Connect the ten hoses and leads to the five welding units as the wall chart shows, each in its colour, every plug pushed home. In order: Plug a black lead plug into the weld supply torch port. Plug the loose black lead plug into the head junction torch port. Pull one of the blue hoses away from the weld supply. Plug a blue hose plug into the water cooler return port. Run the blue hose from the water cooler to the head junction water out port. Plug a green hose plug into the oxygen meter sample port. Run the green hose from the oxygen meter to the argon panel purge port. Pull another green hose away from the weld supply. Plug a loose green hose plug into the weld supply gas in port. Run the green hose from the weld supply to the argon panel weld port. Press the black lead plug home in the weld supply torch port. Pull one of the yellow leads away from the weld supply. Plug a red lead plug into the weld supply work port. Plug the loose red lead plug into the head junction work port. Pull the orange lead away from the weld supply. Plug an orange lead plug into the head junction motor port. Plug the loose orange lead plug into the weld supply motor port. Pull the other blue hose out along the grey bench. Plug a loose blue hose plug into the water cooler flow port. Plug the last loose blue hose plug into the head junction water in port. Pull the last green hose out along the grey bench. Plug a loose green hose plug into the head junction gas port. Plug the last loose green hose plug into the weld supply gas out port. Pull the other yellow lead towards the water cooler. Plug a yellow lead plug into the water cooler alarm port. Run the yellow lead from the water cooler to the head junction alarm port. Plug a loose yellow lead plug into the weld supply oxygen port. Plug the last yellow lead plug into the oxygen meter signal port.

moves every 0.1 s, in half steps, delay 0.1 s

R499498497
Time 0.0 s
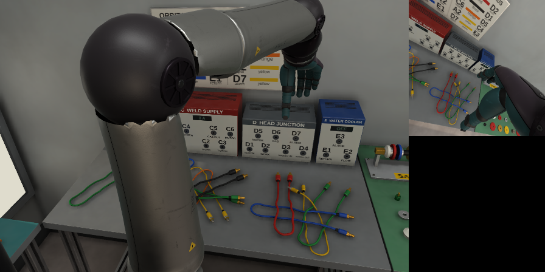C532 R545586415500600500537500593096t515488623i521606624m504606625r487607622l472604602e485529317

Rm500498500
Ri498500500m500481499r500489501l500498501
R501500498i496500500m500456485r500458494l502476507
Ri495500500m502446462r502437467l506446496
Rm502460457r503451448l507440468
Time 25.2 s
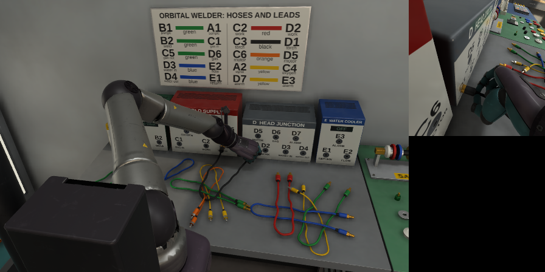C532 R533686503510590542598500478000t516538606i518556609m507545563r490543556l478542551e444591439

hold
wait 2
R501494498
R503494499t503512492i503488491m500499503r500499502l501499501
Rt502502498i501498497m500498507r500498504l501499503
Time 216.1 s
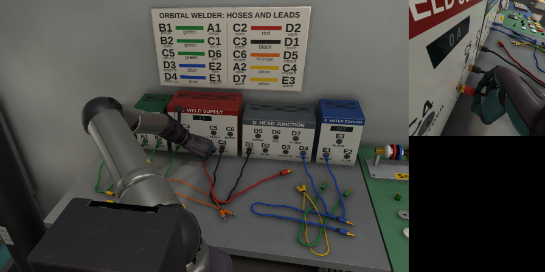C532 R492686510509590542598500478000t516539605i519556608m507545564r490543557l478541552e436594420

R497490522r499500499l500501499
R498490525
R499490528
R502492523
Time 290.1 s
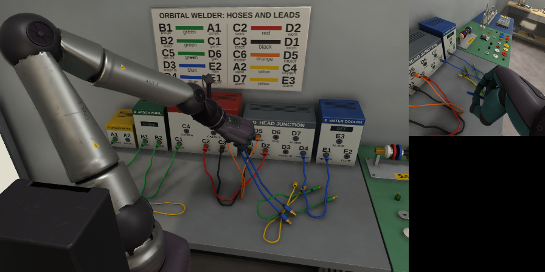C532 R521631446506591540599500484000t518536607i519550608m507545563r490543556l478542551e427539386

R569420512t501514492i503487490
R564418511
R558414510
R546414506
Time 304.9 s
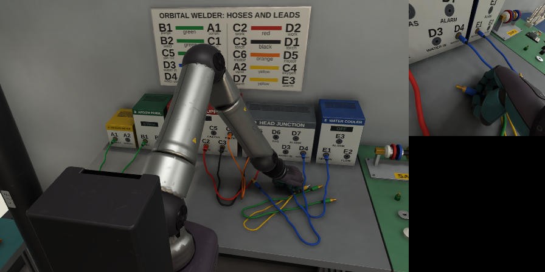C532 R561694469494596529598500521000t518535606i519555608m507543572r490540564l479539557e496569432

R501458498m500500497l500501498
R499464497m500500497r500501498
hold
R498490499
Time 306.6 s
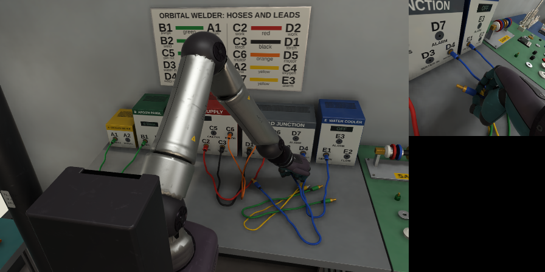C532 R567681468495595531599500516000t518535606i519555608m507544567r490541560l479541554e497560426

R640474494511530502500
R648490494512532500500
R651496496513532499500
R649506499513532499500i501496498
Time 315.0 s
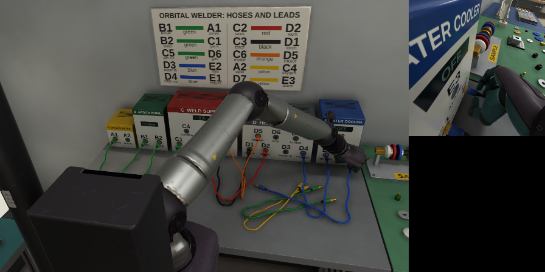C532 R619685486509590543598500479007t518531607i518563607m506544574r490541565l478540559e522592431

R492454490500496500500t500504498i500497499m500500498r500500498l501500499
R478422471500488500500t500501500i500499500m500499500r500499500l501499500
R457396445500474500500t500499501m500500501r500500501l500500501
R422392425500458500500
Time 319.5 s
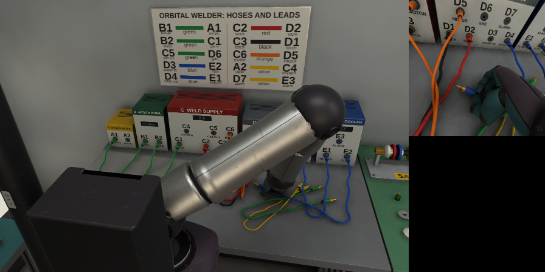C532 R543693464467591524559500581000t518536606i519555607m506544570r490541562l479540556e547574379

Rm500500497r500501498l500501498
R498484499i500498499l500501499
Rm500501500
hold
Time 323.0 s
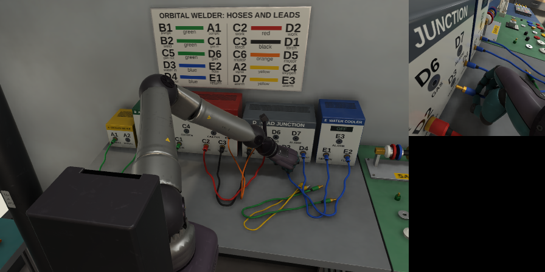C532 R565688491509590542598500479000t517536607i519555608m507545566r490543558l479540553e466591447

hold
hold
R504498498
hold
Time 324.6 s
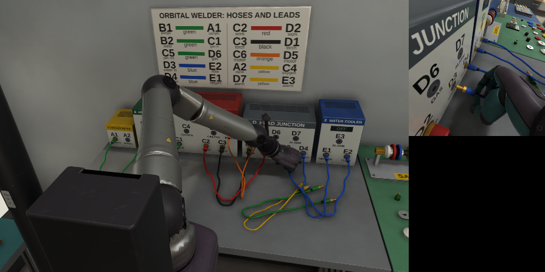C532 R567688492509590542598500479000t517536607i519555608m507545566r490543558l479540553e467592447

R501498510
R499490509
R496482509
R495480511
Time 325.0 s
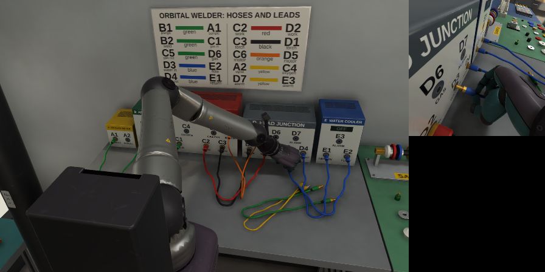C532 R567688493509590542598500479000t517536607i519555608m507545566r490543558l479540553e466593447

R497480515i501496498r500499500
R497486515t502505497i501495497
Ri501494497m500500498r500500499l500501499
Rt502506497i501493496r500501498
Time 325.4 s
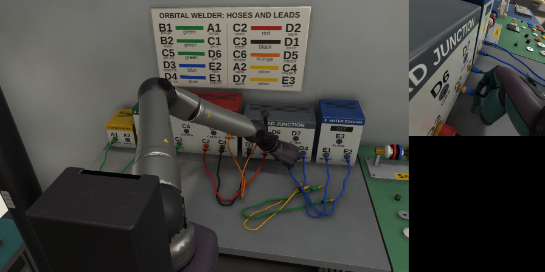C532 R566685494509590542598500479000t516536606i519556609m507545566r490542559l479540553e464594447

Rt502507497m500500498l500501498
Ri502492495
Rr499500499
Rt502509495i502490494
R499496509t503515491i503485490l500500501
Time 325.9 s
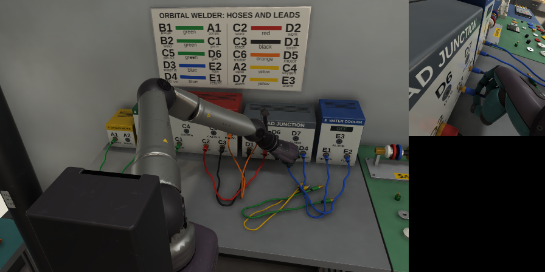C532 R566685495509590542598500479000t517537606i519556609m507545563r490543557l478542551e464594447

R498494513t504518489i504482488
R500492519l501500500
R499492523i504482487l500500499
R499490528
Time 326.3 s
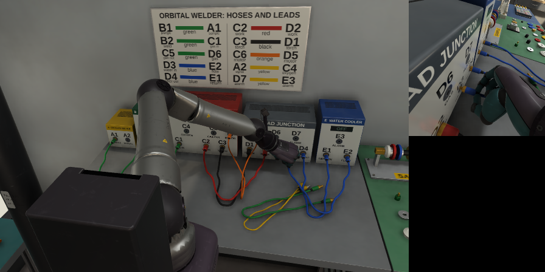C532 R566685495509590542598500479000t516538606i519555608m507545563r489543556l478542552e463595448

R499490531
R498490532
R498490532
hold
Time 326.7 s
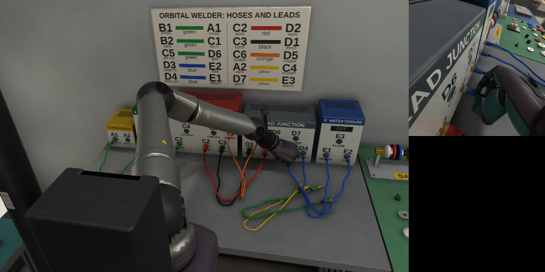C532 R566685497509590542598500478000t515539605i518556609m507545563r489543556l478542551e463597448

R499490523
R501492510
R504496498
R503496492
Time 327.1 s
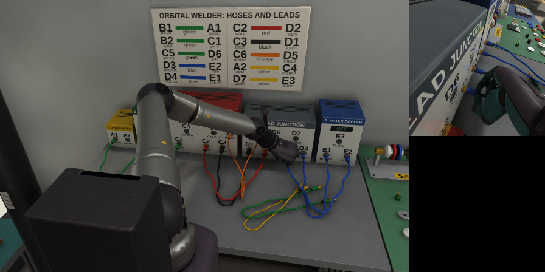C532 R566685497509590542598500478000t515539605i519556609m507545563r489543556l478542551e463598448

R501496491
hold
hold
hold
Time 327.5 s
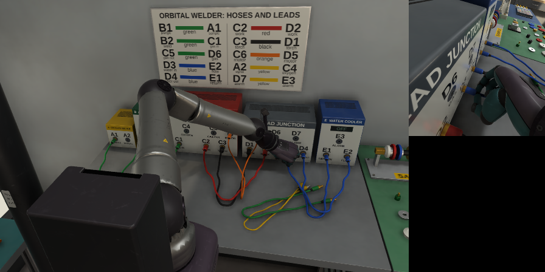C532 R566685496509590542598500479000t516538605i519555609m507545563r489543556l478542551e464595448

hold
R501496498t503515491i503484489l501500501
R502496501t502507496i501493494m500499504r500500502l501500503
Rt502497501i500504498m500498508r501498507l501498506
R502496501t501493501i499508499m500499507r501498508l501498507
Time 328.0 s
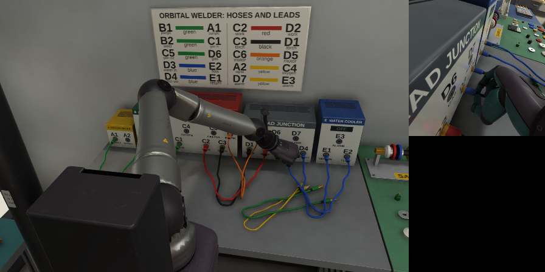C532 R567685496509590542598500479000t516538605i519556608m507544566r489542558l478541553e464595448

Rt502493501i499507499
Ri499505501m500500502r500499503l500499503
Ri500501500m500500502r500500502
Rt499500500m500500502l500500501
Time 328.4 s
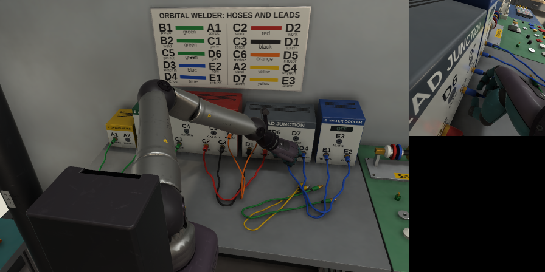C532 R567685497509590543598500479007t518531606i518563608m507543572r490540565l478539559e464595448

R499496497t499501500i500499500m500501502
R499476497
R497454493
R484428473
R467414448
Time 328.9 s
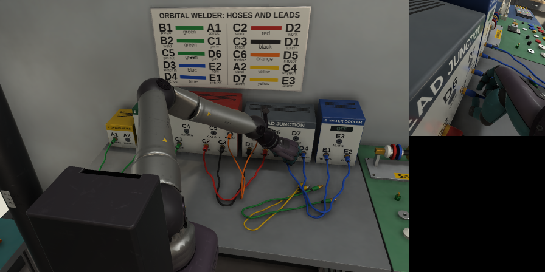C532 R567682496509590543598500479006t517532606i518563608m507544574r490540566l479539560e463593447

R453408429
R447412417
R451428425
R463446440
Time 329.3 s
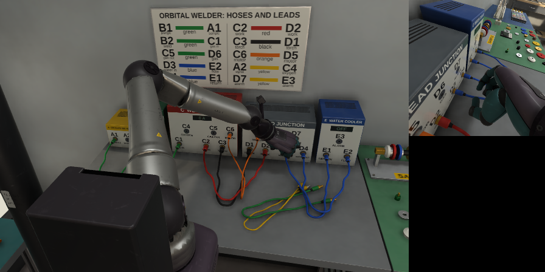C532 R560668487509590543598500479006t517532606i518563608m507544574r490540566l479539560e457578440

R478468461
hold
R497492491
hold
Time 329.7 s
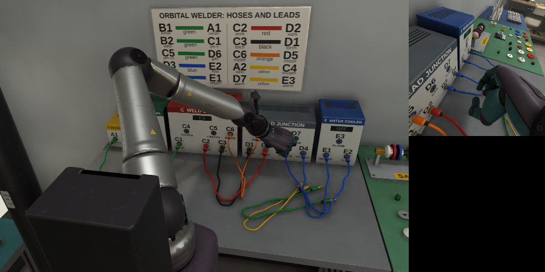C532 R556661480509590543598500479006t517532606i518563608m507544574r490540566l479539560e453569434

hold
hold
B499501500
B491504500
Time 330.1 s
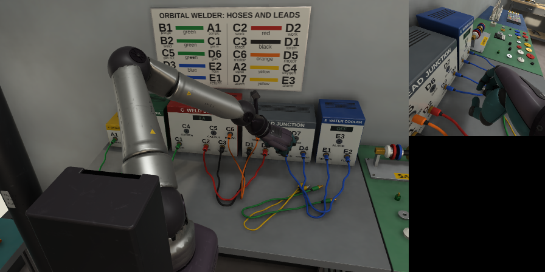C532 R555661480509590543598500479006t517532606i518563608m507544574r490540566l479539560e453569434

B478510500
B465517500
B458521500
B457521500
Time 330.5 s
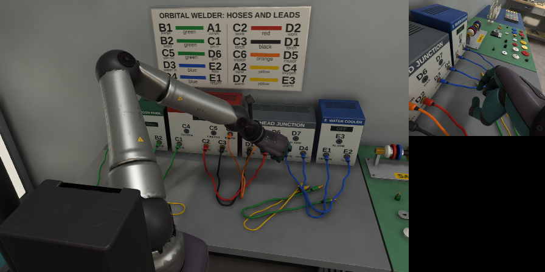C532 R548661470509590543598500479006t517532606i518563608m507544574r490540566l479539560e447568426

B463518500
B475512500
B490505500
hold
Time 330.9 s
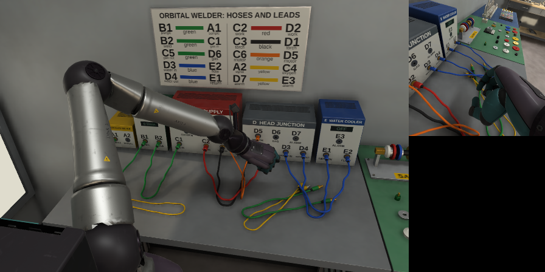C532 R538661457509590543598500479006t517532606i518563608m507544574r490540566l479539560e436569413

hold
hold
hold
R499498494
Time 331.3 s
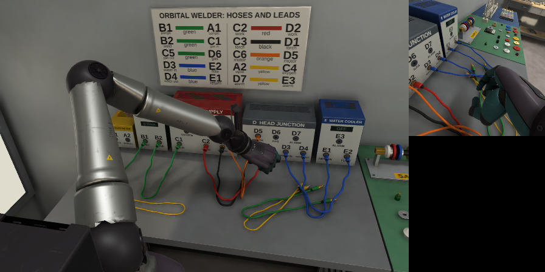C532 R539661458509590542598500479006t517532606i518563608m507544574r490540566l479539560e436569413

hold
hold
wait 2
R489504476500490507500
R476510456501482513500
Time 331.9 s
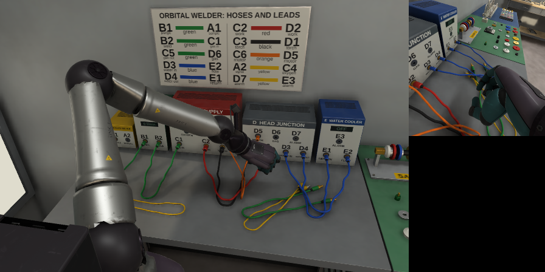C532 R538661458509590542598500479006t517532606i518563608m507544574r490540566l479539560e436569413

R470508440502474518500
R471504435501468520500
R473498439501466517500
R475494440502464516500
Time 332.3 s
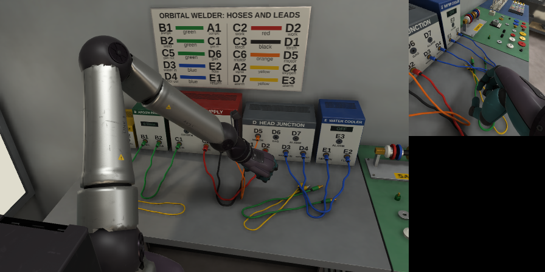C532 R534663450496590543599509490006t517532606i518563608m507544574r490540566l479539560e453552401

R475498443500464512500
R476504446499464504500
R476512449500464500500
R477516451502464497500
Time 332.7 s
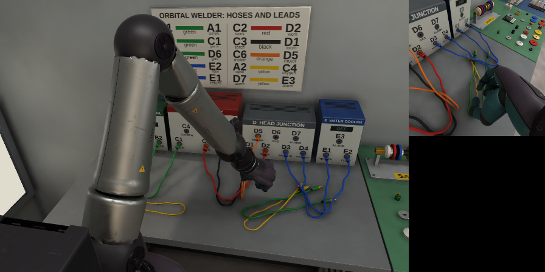C532 R530664440482590540598516510006t517532606i518563608m507544574r490540566l479539560e476541381

R479524452502462494500e596508415
R480554461504454486500e620538433
R483584472507448478500
R487592484511456479500
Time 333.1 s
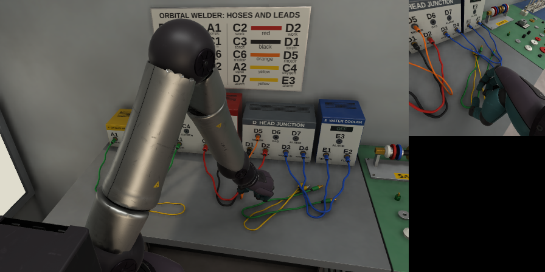C532 R526669432477591535595512530006t517532606i518563608m507544574r490540566l479539560e493542367

R490578493511470483500
R491550499508484491500
hold
hold
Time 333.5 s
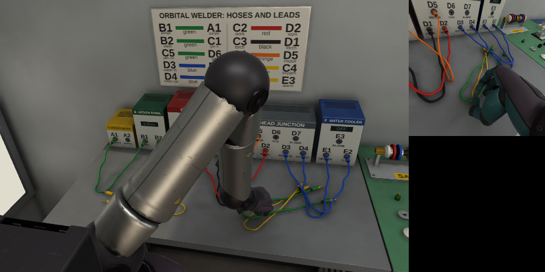C532 R525682431479591535587501549006t517532606i518563608m507544574r490540566l479539560e511554365

R499502497
hold
hold
R494514506
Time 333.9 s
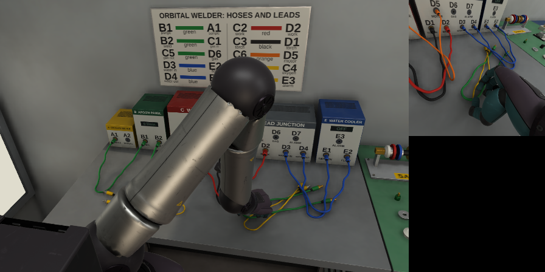C532 R525683431480591536587500550006t517532606i518563608m507544574r490540566l479539560e513555365

R487528516
R484542521
R483548522
R487548516
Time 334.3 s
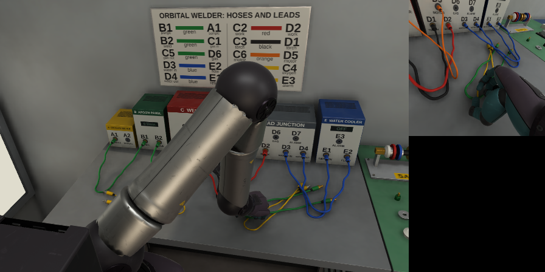C532 R523688433479591536587500550006t517532606i518563608m507544574r490540566l479539560e514558369

R493544507
R497530501
hold
hold
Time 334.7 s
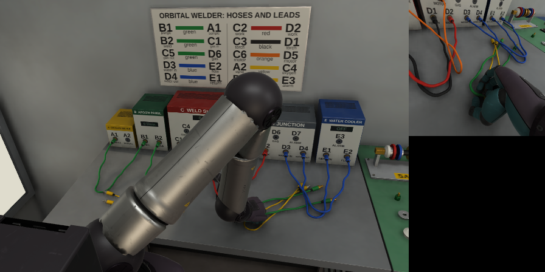C532 R522694435479591536587500550006t517532606i518563608m507544574r490540566l479539560e518565374

Rt500499500
hold
Rt500499501
Rt500504501i500496501
hold
Ri501495500
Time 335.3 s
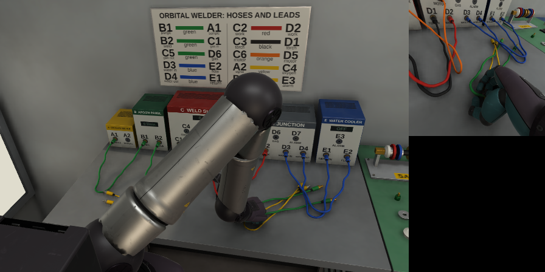C532 R522694435480591536587500550004t518533606i518561608m507544574r490540566l479539560e518565374

Rt500503500i501495500
Ri500495500
Ri500495500
Rt499497500i500495500
hold
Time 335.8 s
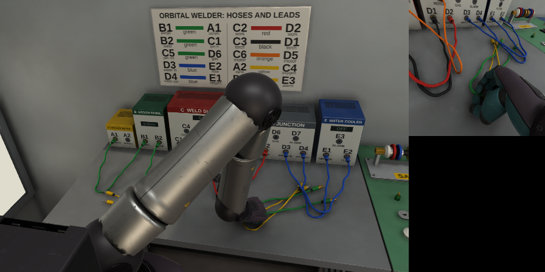C532 R522694435480591536587500550000t518536606i519554608m507544574r490541566l479539560e518565374

Ri501495499
Ri501495499
hold
Rt499502500i500499499
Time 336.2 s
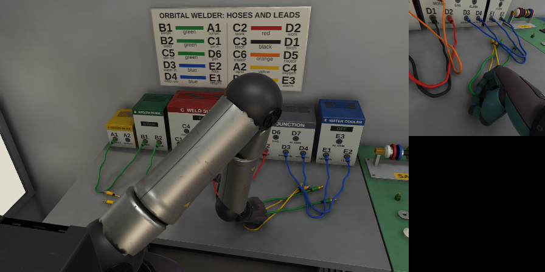C532 R522694435480591536587500550000t518533606i520551608m507544574r490541566l479539560e518565374

Rt500506498i501496497m500500498r500500498l500500498
Rt500508497i501493496m500500497r500500497l501500497
Rt500508497m500500497
R497494498i501492496m500500497r500500497l501501497
R497486498m500500497r500500497
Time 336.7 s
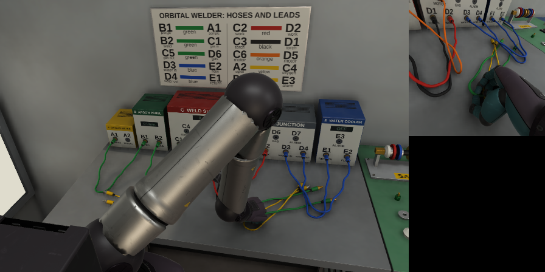C532 R522694435480591536587500550000t518535606i519551608m507544571r490540563l479539557e518565374

R497468498i502491495m500500497l500500498
R498452499t500507497i501492495m500500497r500500497l500500498
R498444499t500505498i501495497m500500497l500500498
R498446499t500504498m500500497r499501497l500501498
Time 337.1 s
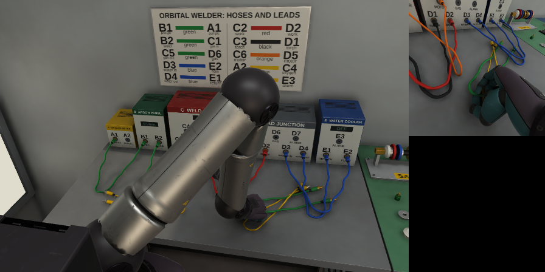C532 R522691435480591536587500550000t518535606i520551608m507544568r491540560l479540554e515562373

R498460499m500501498
Rr499501499
Rr500501500
hold
